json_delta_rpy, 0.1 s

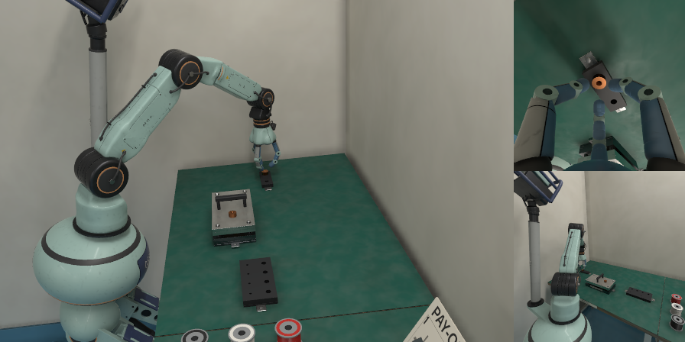R 443 342 54, -1 -1 -100, 51 -86 0, 32, tips 0 -25 147, 20 12 146, -21 12 147. Base. Camera 369 -1341 817, 2 91 -42, 100 -6 -7

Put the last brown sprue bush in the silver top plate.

{"arm": {"position": {"x": -0.3, "y": -0.3, "z": -7.2}, "rotation": {"roll": -0.3, "pitch": -0.2, "yaw": -0.3}}}
